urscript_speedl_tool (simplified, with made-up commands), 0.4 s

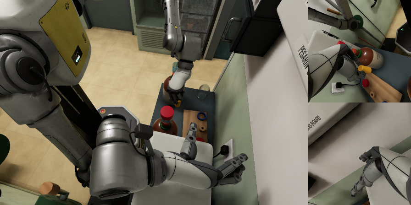R 137 345 108, 63 37 69, 73 3 -68, 104, tips 9 -10 133, 25 112 135, 7 113 135, -11 113 131. L 101 573 378, 24 95 -20, 64 0 77, 8, tips 16 -34 134, 16 -68 135, 7 -48 68, -11 -47 60. Base. Camera 1474, -1 85 53, 100 2 0

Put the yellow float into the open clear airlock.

right: speedl(in_tool([0.000, -0.001, -0.001, 0.00, 0.00, 0.00]), a=5)
right: rq_move(0)
right: set_thumb([0.000, 0.000, 0.000])
right: set_index([0.000, 0.000, 0.000])
right: set_middle([0.000, 0.000, 0.000])
right: set_ring([0.000, 0.000, 0.000])
left: speedl(in_tool([0.061, 0.104, -0.187, -0.09, -0.01, -0.28]), a=5)
left: rq_move(255)
left: set_thumb([0.000, 0.000, 0.000])
left: set_index([0.000, 0.000, 0.000])
left: set_middle([0.000, 0.000, 0.000])
left: set_ring([0.000, 0.000, 0.000])
set_base([0.000, 0.000, 0.000])
